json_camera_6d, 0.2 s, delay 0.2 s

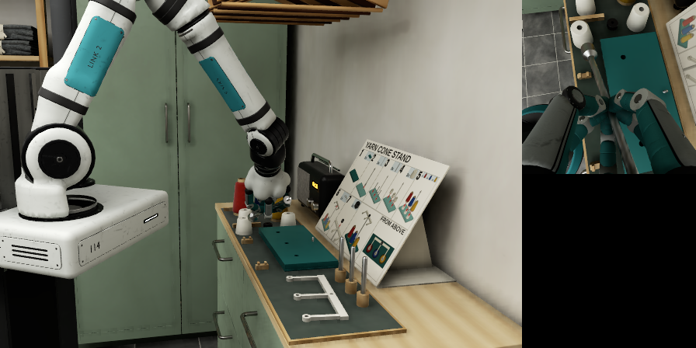R 16 84 1260, 1 66 76, 63 58 -51, 7, tips 0 -10 142, 8 -3 142, 9 9 142, -8 9 143, -8 -3 141. Base. Camera 463, 1 -98 -20
{"arm": {"position": [0.016, 0.084, 1.260], "rotation": [0.777, -0.478, 0.409, 0.629, 0.585, -0.512], "gripper": 0.007, "thumb": [0.000, -0.010, 0.142], "index": [0.008, -0.003, 0.142], "middle": [0.009, 0.009, 0.142], "ring": [-0.008, 0.009, 0.143], "little": [-0.008, -0.003, 0.141]}, "base": [0.000, 0.000, 0.000]}

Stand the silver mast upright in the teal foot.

{"arm": {"position": [0.056, 0.042, 1.265], "rotation": [0.408, -0.665, 0.625, 0.897, 0.167, -0.408], "gripper": 0.008, "thumb": [0.000, 0.007, 0.130], "index": [-0.017, 0.005, 0.120], "middle": [-0.009, -0.010, 0.122], "ring": [0.011, -0.012, 0.121], "little": [0.016, 0.004, 0.121]}, "base": [0.000, 0.000, 0.000]}
